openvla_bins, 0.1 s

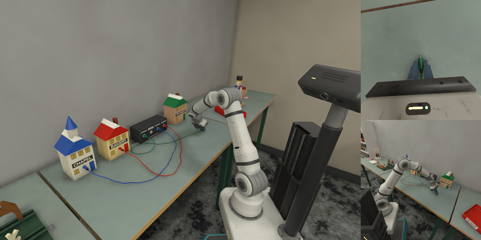R 168 67 1412, 37 55 75, 76 30 -58, 13. Base. Camera 673, 2 -91 -42

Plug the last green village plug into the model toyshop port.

128 127 128 128 128 128 0 128 128 128
